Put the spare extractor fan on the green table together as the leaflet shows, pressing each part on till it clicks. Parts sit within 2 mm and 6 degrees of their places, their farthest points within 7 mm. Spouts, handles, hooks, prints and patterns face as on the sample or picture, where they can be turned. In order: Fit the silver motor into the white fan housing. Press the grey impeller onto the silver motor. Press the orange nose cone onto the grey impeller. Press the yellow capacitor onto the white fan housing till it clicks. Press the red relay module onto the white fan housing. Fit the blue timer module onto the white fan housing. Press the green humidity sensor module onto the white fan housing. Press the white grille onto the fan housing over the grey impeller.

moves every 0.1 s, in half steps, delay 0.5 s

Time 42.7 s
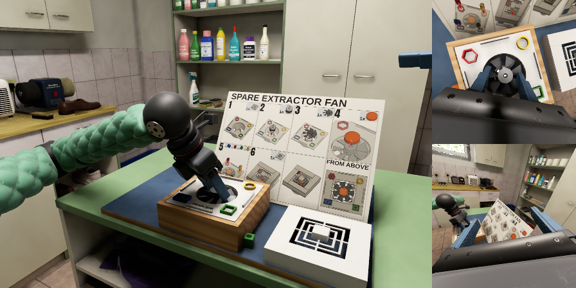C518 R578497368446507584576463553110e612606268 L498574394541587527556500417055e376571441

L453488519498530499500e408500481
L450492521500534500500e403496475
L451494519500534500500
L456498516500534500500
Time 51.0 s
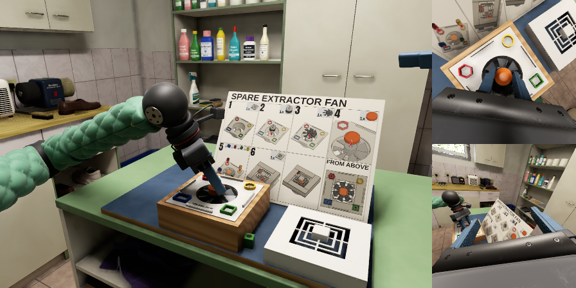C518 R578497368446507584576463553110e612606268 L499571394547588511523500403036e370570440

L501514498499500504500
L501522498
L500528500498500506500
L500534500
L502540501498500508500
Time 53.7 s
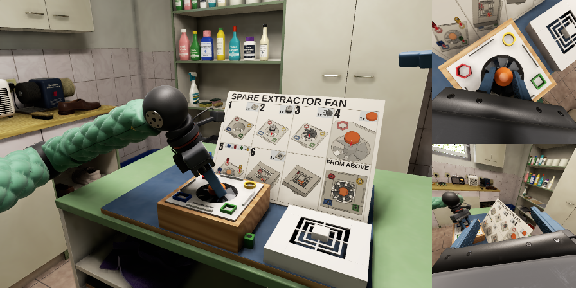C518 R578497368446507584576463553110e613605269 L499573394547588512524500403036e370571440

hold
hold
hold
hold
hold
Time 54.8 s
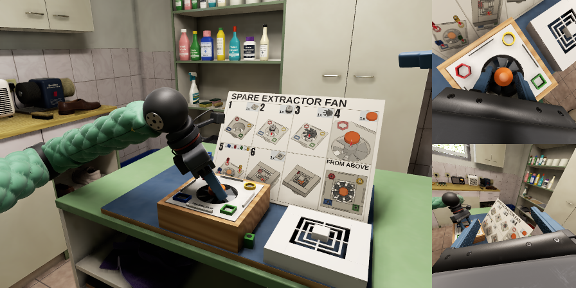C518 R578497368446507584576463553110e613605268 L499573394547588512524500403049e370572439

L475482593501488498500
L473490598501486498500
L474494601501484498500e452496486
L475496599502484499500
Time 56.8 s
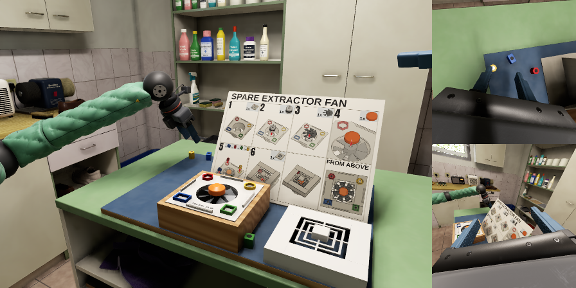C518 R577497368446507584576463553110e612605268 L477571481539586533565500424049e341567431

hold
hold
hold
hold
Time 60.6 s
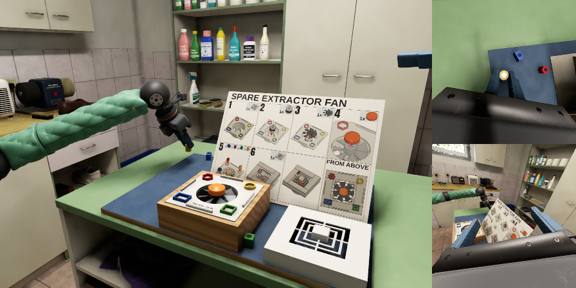C518 R577497368446507584576463553110e613606269 L473574478538586534566500425019e337568429

L534476400499508502500
L539478403500506500500
L545484405500506500500
L551486405500508500500
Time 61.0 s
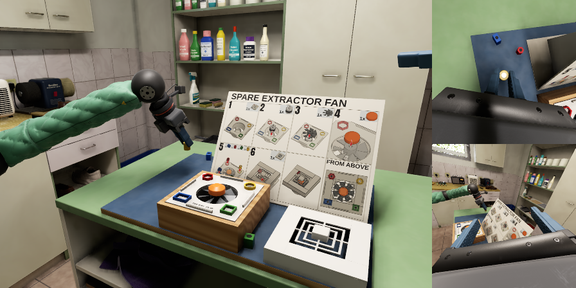C518 R578497368446507584576463553110e613606269 L476566456540585533563501422019e337566429

L557488408500508500500
L559490413500506500500
L565494415498506499500e601502524
L568498420498506499500
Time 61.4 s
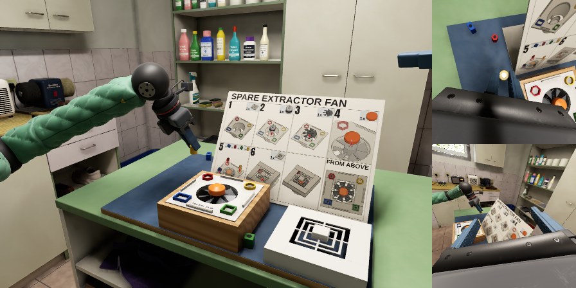C518 R577497368446507584576463553110e612606268 L482562438541586531559501419019e345564433

L569504429500506500500
L570510440
L558514459500504500500
L545518476
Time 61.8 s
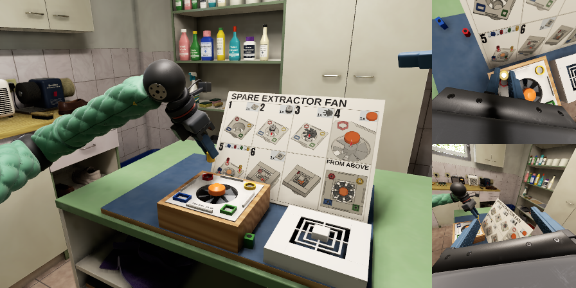C518 R578497368446507584576463553110e613606269 L497560415543586529554501416019e364565439

L526518491
L509514498
L498508499
L496502499
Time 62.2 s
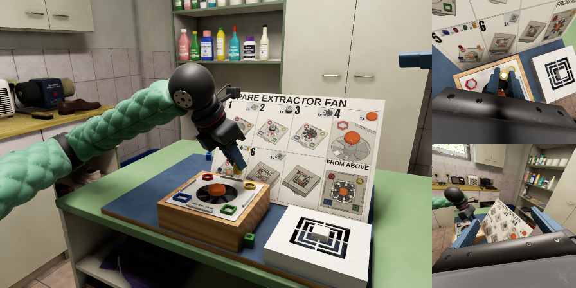C518 R578497368446507584576463553110e613606269 L512562401544586527551501414019e387565443

hold
hold
L498498499
hold
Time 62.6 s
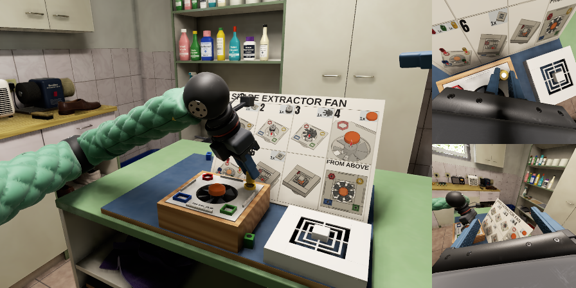C518 R578497368446507584576463553110e613605269 L518566399544586526550501414019e394568443

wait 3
L495498503
hold
hold
L496498499
hold
hold
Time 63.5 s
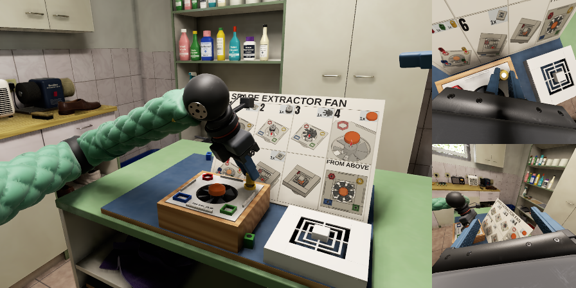C518 R578497368446507584576463553110e613606269 L518566399544586526550501414019e394568442

L498500499
L500502500
L498506499
L499510498
L499510498
L498508499
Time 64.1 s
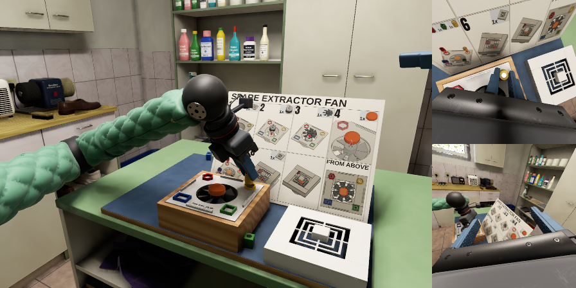C518 R578497368446507584576463553110e613606269 L517567400544586526550501414019e393568442

L498508499
hold
hold
L498510499
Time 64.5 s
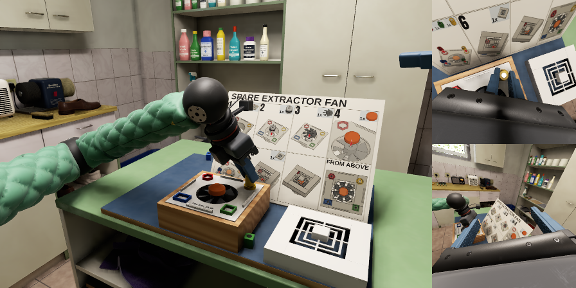C518 R578497368446507584576463553110e613606269 L517568400544586526550501414019e393569442

L498516499
L498514499
L498512499
L498512499497500503500
hold
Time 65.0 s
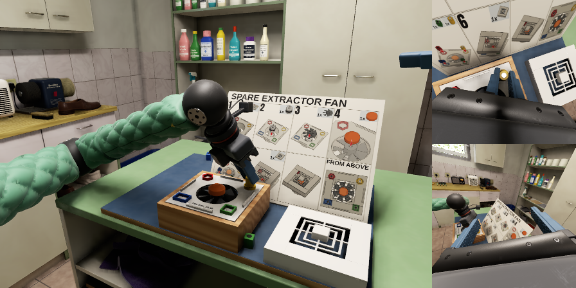C518 R578497368446507584576463553110e613606269 L518569400544586527550501414019e393570442

hold
hold
L496506499500500500500
L496500499
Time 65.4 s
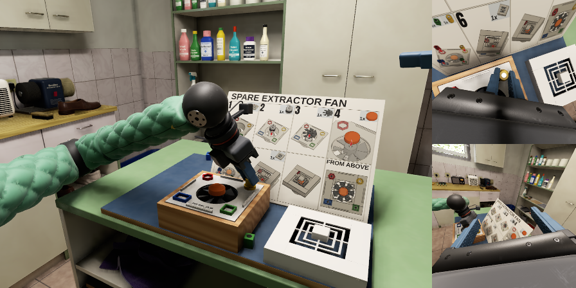C518 R578497368446507584576463553110e613606269 L518570400545585527550501414019e392570442

L496496499
L496492499
hold
hold
hold
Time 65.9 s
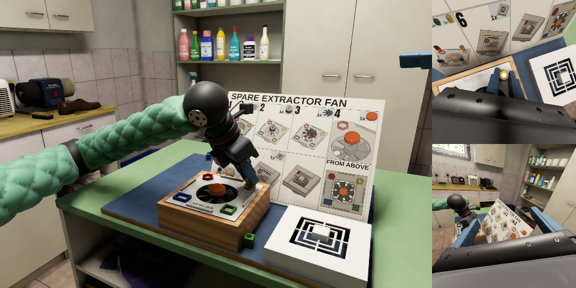C518 R578497368446507584576463553110e613606269 L518570400544586527550501414019e392570442

hold
hold
L498500499
L498502499
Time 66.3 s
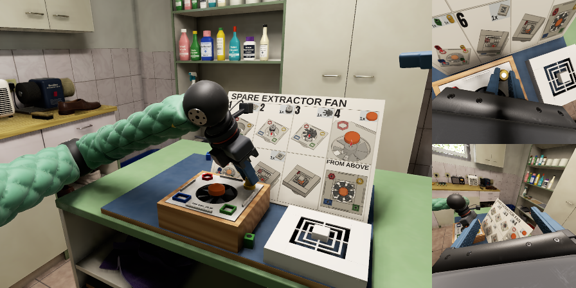C518 R578497368446507584576463553110e613606269 L517569400544586526550500414019e393570442

L498502499
hold
hold
L498500499500500500525
hold
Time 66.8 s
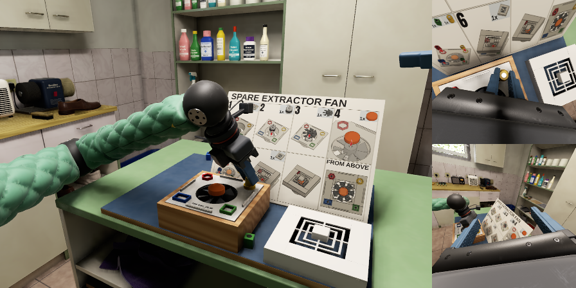C518 R578497368446507584576463553110e613605269 L517570400544586526550500414019e393570442

hold
hold
hold
hold
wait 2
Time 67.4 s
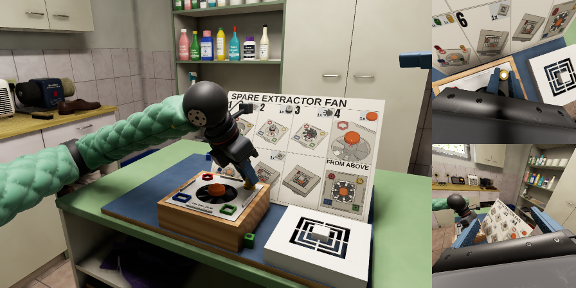C518 R578497368446507584576463553110e613606269 L517570400544586526550500414019e392570442

L496484499
L494470498
L478466498501502498500
L454472499
L429474508501502496500e422490496
L413478518501502496500
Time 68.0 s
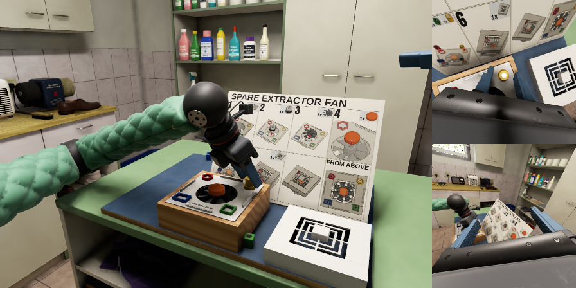C518 R578497368446507584576463553110e613606269 L517570400544586526550501414044e392570442

L405478532501502496500
L408484543501504496500
L418486557504504495500
L428488568504504495500
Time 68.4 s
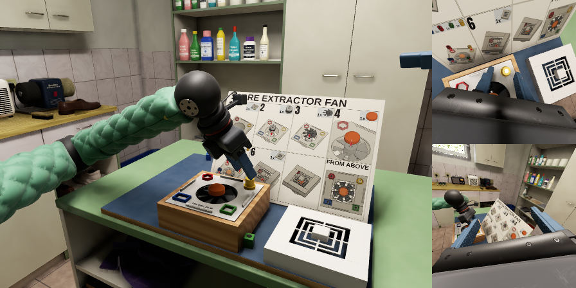C518 R578497368446507584576463553110e613606269 L513564400545585526550500413044e388567442

L442490577502504494500
L455496589502504492500
L476502595504504493500
L496506597504504493500e467508484
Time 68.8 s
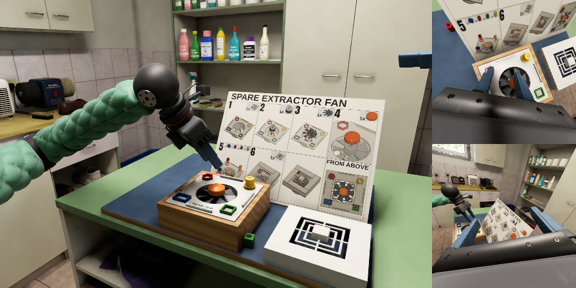C518 R578497368446507584576463553110e612606268 L493560406548584526548500412044e363565439

L517514597504504495500e497512497
L531518591504504495500e519520508
L544526584504504493500
L552532578504502495500
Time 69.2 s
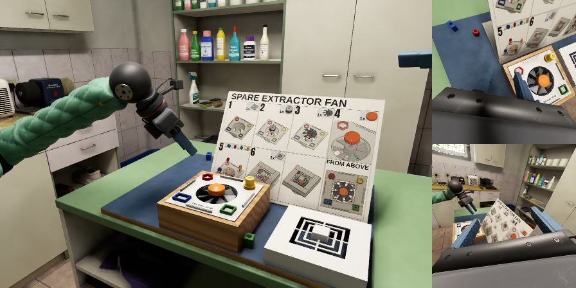C518 R578497368446507584576463553110e612606268 L480559424553581526545499411044e338565430

L558536565504502495500
L558540551504502495500
L548540535503502497500
L538534520
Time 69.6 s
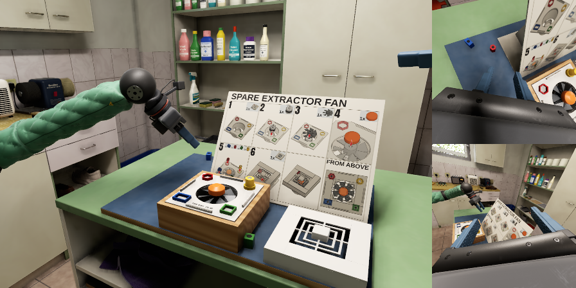C518 R578497368446507584576463553110e612605268 L482562446558577526542499409044e334567428

L523526507
L512518502501500498500
L502508499
L501500496
